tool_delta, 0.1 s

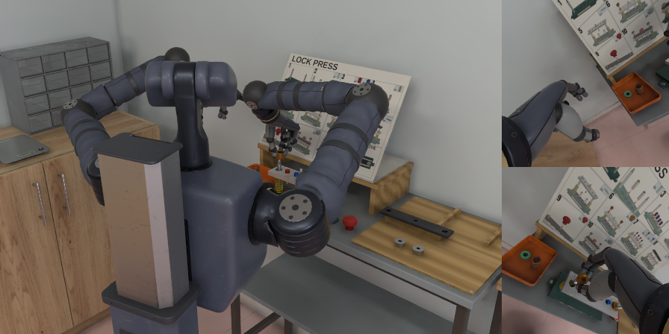R 72 610 1430, 0 100 0, 70 0 71, 16, tips 17 30 124, 24 62 125, 6 61 125, -10 43 56, -22 42 51. L -128 560 1583, 0 100 0, -70 0 -72, 73, tips 15 -3 124, 24 -91 126, 6 -91 125, -10 -40 66, -22 -39 59. Base. Camera 1561, -1 42 91, 100 1 0

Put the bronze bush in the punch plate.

R500499506500500500485t502519494i498491497m500491496r500500500l501499501 L500500500500500500501t500500500i500500500m500500500r500500500l500500500 B500500500
